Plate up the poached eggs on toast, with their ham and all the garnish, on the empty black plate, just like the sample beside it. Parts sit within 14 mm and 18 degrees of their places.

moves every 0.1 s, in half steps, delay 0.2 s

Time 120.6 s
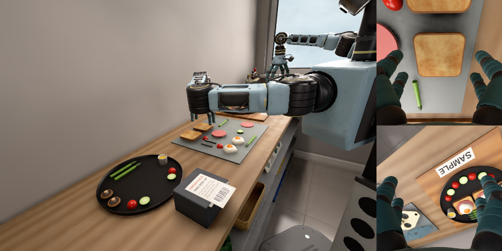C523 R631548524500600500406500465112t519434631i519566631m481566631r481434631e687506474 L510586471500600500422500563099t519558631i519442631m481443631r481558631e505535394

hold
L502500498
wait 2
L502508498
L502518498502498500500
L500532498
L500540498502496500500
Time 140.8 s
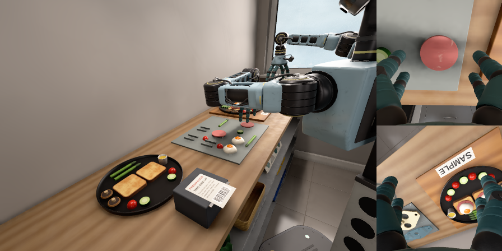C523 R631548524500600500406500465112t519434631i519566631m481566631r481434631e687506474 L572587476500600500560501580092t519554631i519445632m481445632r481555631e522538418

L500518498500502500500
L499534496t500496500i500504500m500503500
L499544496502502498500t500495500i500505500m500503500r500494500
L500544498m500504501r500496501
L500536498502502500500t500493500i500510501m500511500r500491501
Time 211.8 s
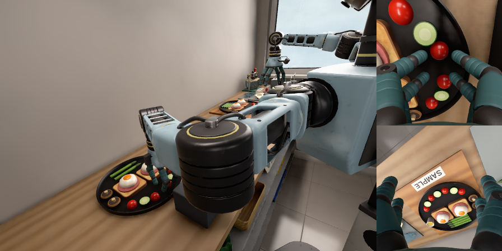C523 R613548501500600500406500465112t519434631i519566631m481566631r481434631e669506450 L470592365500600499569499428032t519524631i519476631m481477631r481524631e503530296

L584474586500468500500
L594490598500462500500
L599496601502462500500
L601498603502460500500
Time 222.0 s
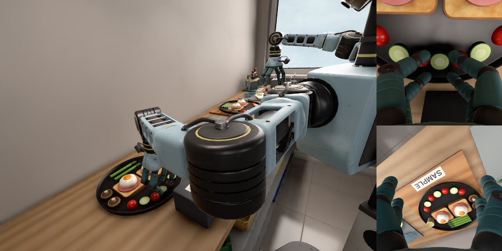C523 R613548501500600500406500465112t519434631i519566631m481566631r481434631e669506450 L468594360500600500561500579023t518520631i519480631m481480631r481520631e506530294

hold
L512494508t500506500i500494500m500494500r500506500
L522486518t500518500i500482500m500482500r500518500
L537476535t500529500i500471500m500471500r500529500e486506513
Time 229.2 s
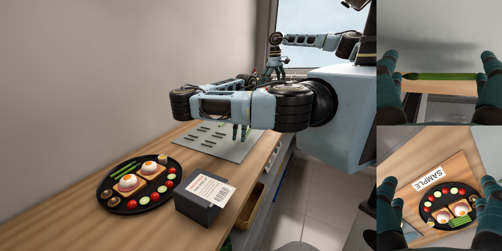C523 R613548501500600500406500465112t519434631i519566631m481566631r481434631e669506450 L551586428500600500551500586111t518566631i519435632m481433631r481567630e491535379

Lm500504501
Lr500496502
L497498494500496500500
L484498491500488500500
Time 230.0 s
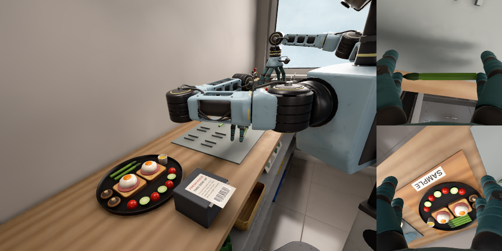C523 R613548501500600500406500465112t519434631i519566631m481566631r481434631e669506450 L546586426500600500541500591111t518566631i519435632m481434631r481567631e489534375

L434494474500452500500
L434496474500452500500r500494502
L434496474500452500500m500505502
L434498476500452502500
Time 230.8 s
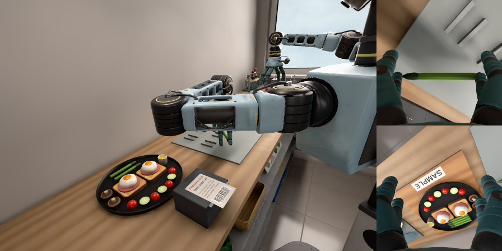C523 R613548501500600500406500465112t519434631i519566631m481566631r481434631e669506450 L523584419500600500485500599111t518566631i519435632m481433631r481565631e483534354

L436498476500452500500m500506502
L436500474500452502500m500506502
L434500476500452502500
L434498476500452502500m500506502
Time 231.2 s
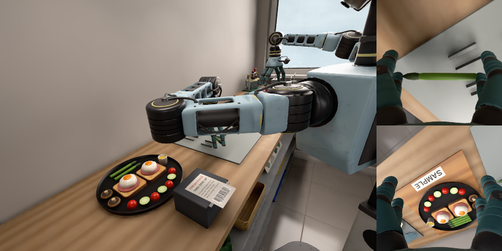C523 R613548501500600500406500465112t519434631i519566631m481566631r481434631e669506450 L512584415500600500458500591111t518566631i519435632m481434631r481566631e482534344

L436498476500452500500
L436498476500452500500r500495502
L436500476500452500500m500506502
L436498476498452502500
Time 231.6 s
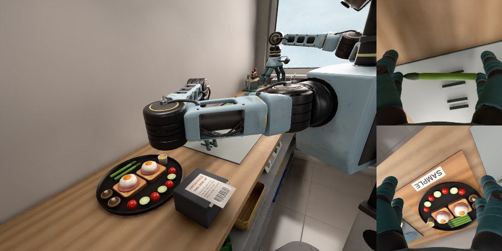C523 R613548501500600500406500465112t519434631i519566631m481566631r481434631e669506450 L501584411500600500434500575111t518566631i519435632m481434631r481566631e483533336

L436498476498452502500
L436498476500452502500m500506502
L436498476500452500500
L434498476500452500500r500494503
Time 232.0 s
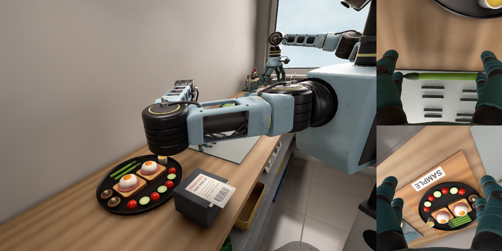C523 R613548501500600500406500465112t519434631i519566631m481566631r481434631e669506450 L489584407500600500415500553111t518566631i519435632m481434631r481566631e484533331

L436498476500452500500
L436500476500452502500
L436498476500452502500
L436498476500452502500
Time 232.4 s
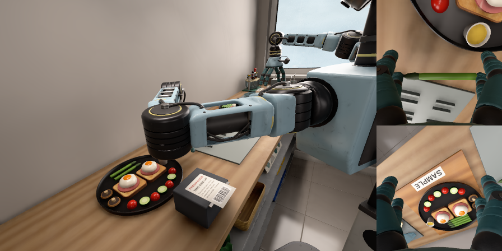C523 R613548501500600500406500465112t519434631i519566631m481566631r481434631e669506450 L478584403501600500404501527111t518566631i519435632m481434631r481566631e485532327

L436498476500452502500r500493502
L436498476500452500500
L436498476500452500500
L436498476498452500500
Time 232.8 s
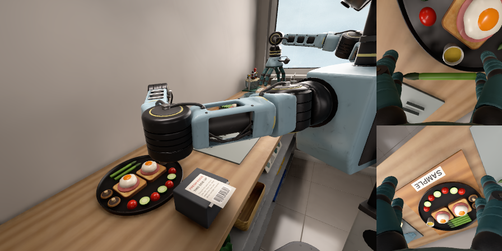C523 R613548501500600500406500465112t519434631i519566631m481566631r481434631e669506450 L466584400500600500400500498111t518566631i519435632m481434631r481565631e485532325

L436498476498452502500m500507502r500494501
L436498476500452502500
L436498476500452502500
L436498476500452502500
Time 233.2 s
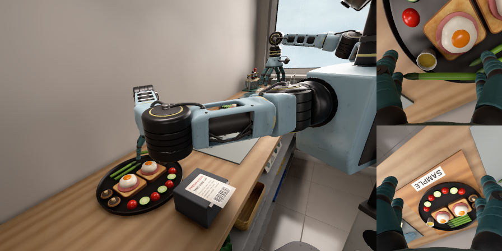C523 R613548501500600500406500465112t519434631i519566631m481566631r481434631e669506450 L455584396501600500405501470111t518566631i519435632m481435631r481565631e485532325

L437498478500452502500
L437500478500452502500m500506502
L438506475500452502500
L438518475498454502500
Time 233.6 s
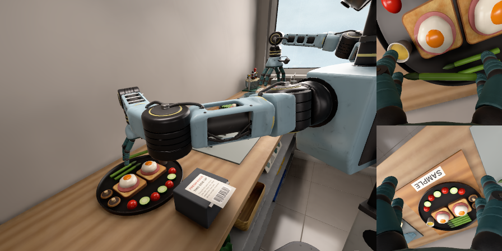C523 R613548501500600500406500465112t519434631i519566631m481566631r481434631e669506450 L443585392501600500417501444111t518566631i519435632m481435631r481565631e485532327

L445534478498458502500r500494503
L456550482500466502500
L471558487500476502500
L486554492
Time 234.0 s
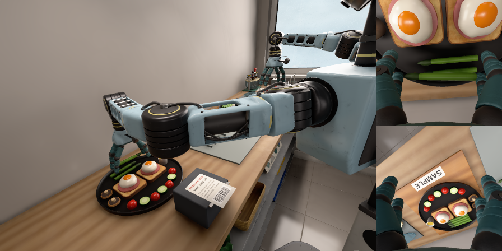C523 R613548501500600500406500465112t519434631i519566631m481566631r481434631e669506450 L433590389501600500434500425111t518566631i519435632m481435631r481566631e484534331

L495540497
L502522498r500493502
hold
hold
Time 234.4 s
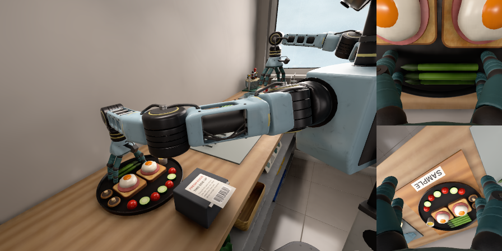C523 R613548501500600500406500465112t519434631i519566631m481566631r481434631e669506450 L431598388500600500438500421111t518566631i519435632m481435631r481566631e484535332

hold
L502498500i500500499
hold
Lt500506497i500492496m500498499r500501499
Li500493496m500497498r500502498
Lt500505497i500494497m500496498r500503498
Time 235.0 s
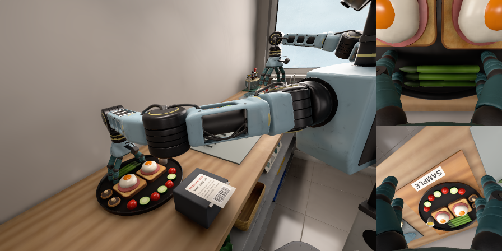C523 R613548501500600500406500465112t519434631i519566631m481566631r481434631e669506450 L431598388500600500438500422111t518566631i519435631m481435631r481565631e484535332

Li500498499m500496498r500504498
Lm500496498r500504498
Lr500504499
L502494500
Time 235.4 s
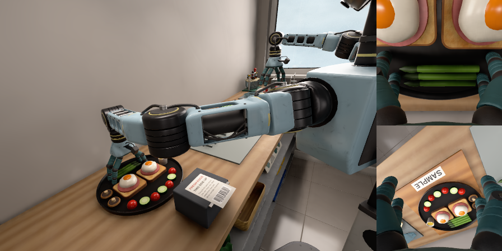C523 R613548501500600500406500465112t519434631i519566631m481566631r481434631e669506450 L431598388500600500438500422111t518572628i519428628m481430629r481569629e484535332

L504482499
L507464503500504500500
L519444513500512498500
L530438527498524498500
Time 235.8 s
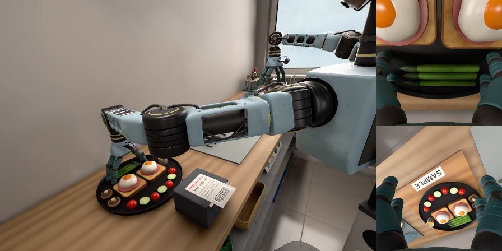C523 R613548501500600500406500465112t519434631i519566631m481566631r481434631e669506450 L431597388500600500438500422111t518572628i519428628m481428628r481572628e484535332

L545448540497534496500
L552468549495542497500
L557484552495546497500
L557494554495548497500
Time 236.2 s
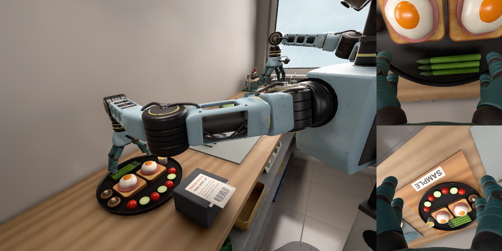C523 R613548501500600500406500465112t519434631i519566631m481566631r481434631e669506450 L436588393501600499427500431111t518572628i519428628m481428628r481572628e483534334

L559498554495548497500
L560498556495548497500
L559498554495548497500
L560498556495548497500
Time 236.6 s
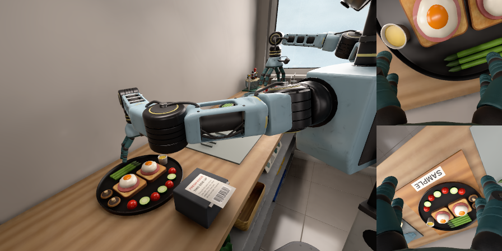C523 R613548501500600500406500465112t519434631i519566631m481566631r481434631e669506450 L446587402502600495411499454111t518572628i519428628m481428628r481572628e483535338

L559500554495548497500
L559500554496546499500
L559498554496546499500
L559498554496546499500
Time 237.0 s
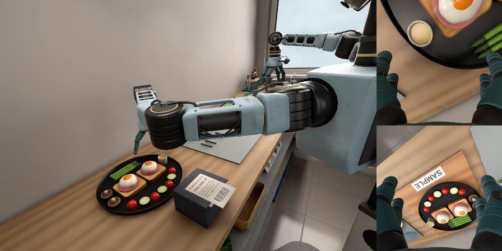C523 R613548501500600500406500465112t519434631i519566631m481566631r481434631e669506450 L456587411501600492402500481111t518572628i519428628m481428628r481572628e482536345

L559498554496548499500
L560498556496548501500
L559498554496548501500e506500552
L559498554494548501500e509498555
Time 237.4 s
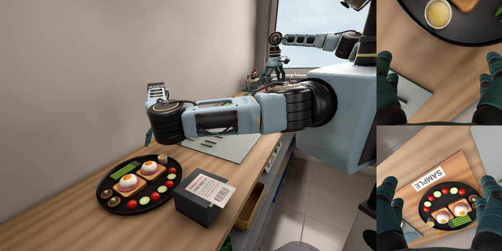C523 R613548501500600500406500465112t519434631i519566631m481566631r481434631e669506450 L465587421499599489400500509111t518572628i519428628m481428628r481572628e483537353

L559498554494548501500
L559498554496546501500
L559500554496546503500
L559500554496546503500
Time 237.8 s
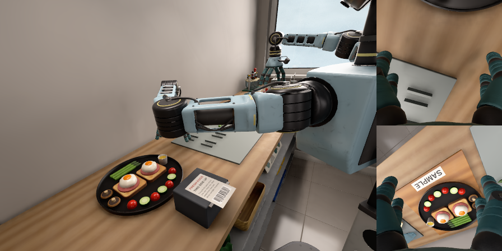C523 R613548501500600500406500465112t519434631i519566631m481566631r481434631e669506450 L475587430495599486407500537111t518572628i519428628m481428628r481572628e485537362

L559498554496548503500
L559498554496548503500
L559498554496548503500
L559500552497548505500
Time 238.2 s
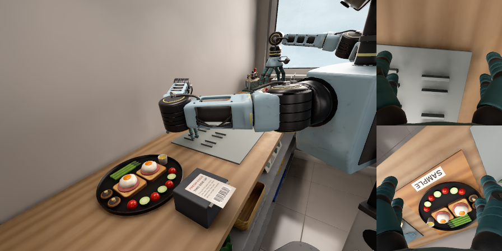C523 R613548501500600500406500465112t519434631i519566631m481566631r481434631e669506450 L485587439489598486421500561111t518572628i519428628m481428628r481572628e488537371

L559500552497548505500
L559498552499546504500
L559498554499546504500
L559498552499548504500
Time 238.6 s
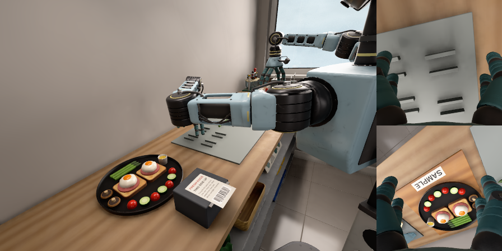C523 R613548501500600500406500465112t519434631i519566631m481566631r481434631e669506450 L495587449483598487441500581111t518572628i519428628m481428628r481572628e492537381

L559500552499548504500
L559498552499548504500
L557498552499548504500
L559500552499548506500
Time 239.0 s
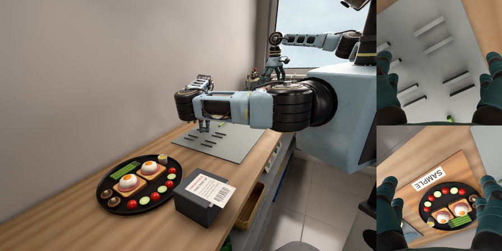C523 R613548501500600500406500465112t519434631i519566631m481566631r481434631e669506450 L505587458478597492466500594111t518572628i519428628m481428628r481572628e498537389

L557500552501548506500
L557498552501546506500
L557498550501546504500
L557498550501548506500
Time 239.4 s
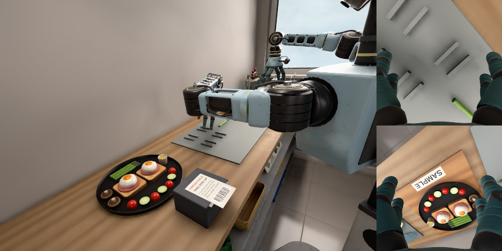C523 R613548501500600500406500465112t519434631i519566631m481566631r481434631e669506450 L514587467473596498494501600111t518572628i519428628m481428628r481572628e505536396

L559500550503548506500
L559500552503548506500
L557500552503548504500
L557498550503548504500
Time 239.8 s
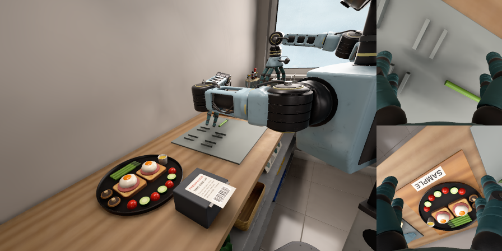C523 R613548501500600500406500465112t519434631i519566631m481566631r481434631e669506450 L524587476471595506522501598111t518572628i519428628m481428628r481572628e513535402

L557498550505546503500
L552498545505544503500
L544498538505536503500
L532498526503528504500
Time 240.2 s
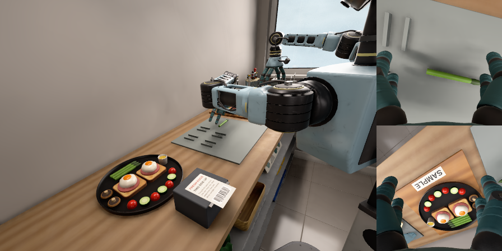C523 R613548501500600500406500465112t519434631i519566631m481566631r481434631e669506450 L534587486472595515548500588111t518572628i519428628m481428628r481572628e520535407

L517498515
hold
hold
hold
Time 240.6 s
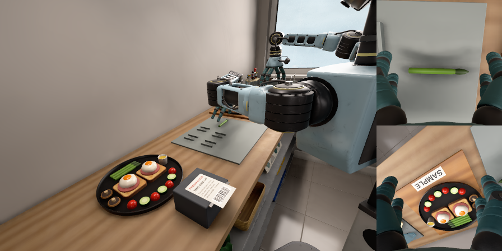C523 R613548501500600500406500465112t519434631i519566631m481566631r481434631e669506450 L539587491473594520561501579111t518572628i519428628m481428628r481572628e524535409

hold
hold
L499500496
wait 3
L499506496
L499516494
L499530494
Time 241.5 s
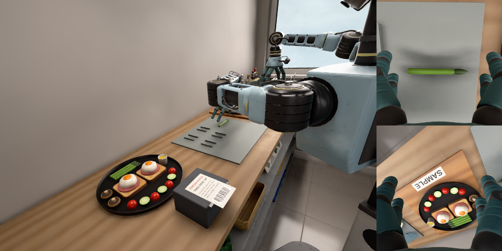C523 R613548501500600500406500465112t519434631i519566631m481566631r481434631e669506450 L539587491473594521561500579111t518572628i519428628m481428628r481572628e524535408

L499540494
L499540494
L499532496502500498500
hold
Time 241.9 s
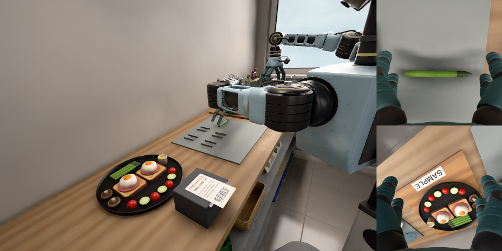C523 R613548501500600500406500465112t519434631i519566631m481566631r481434631e669506450 L539593490473594521561500579111t518572628i519428628m481428628r481572628e523538408

hold
hold
L501500496
hold
hold
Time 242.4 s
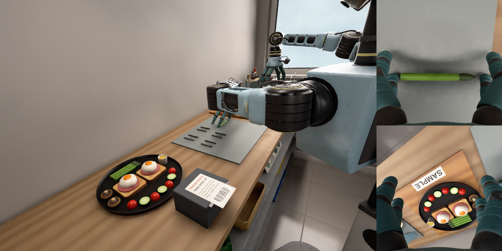C523 R613548501500600500406500465112t519434631i519566631m481566631r481434631e669506450 L539596490473594521561499579111t518572628i519428628m481428628r481572628e523539408

Lt500496503i500505503m500504503r500493503
L500498498
Lt500495503i500505503m500505503
Lt500496501m500504501
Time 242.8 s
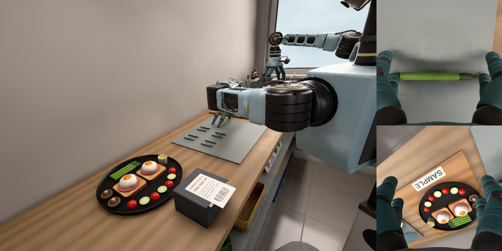C523 R613548501500600500406500465112t519434631i519566631m481566631r481434631e669506450 L539596490473594521561499579111t518569630i519431629m481430629r481568630e523539408

Lt500496501i500504501m500506502r500495502
Lt500496501i500504501m500506502
Lr500495502
Lt500501500i500499500m500503502r500499501
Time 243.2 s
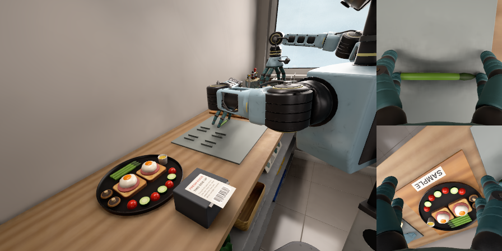C523 R613548501500600500406500465112t519434631i519566631m481566631r481434631e669506450 L539596490473594521561499579111t518564632i519436631m481433630r481566631e523539408

Lm500503501
Lm500503501
L499498496r500497501
L499486496m500503502
L497472494m500504502
L487450486r500497501
L472436471r500496501
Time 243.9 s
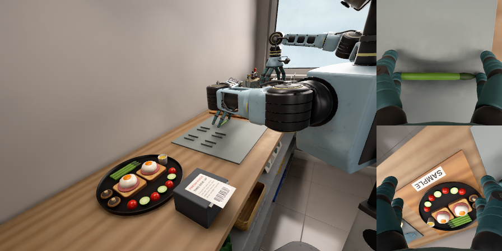C523 R613548501500600500406500465112t519434631i519566631m481566631r481434631e669506450 L539595490473594521561499579111t518565631i519434631m481433631r481567631e523538408

L447442447m500504501
L422462425
L405482409m500504501r500496501
L399494401498500500500r500495501
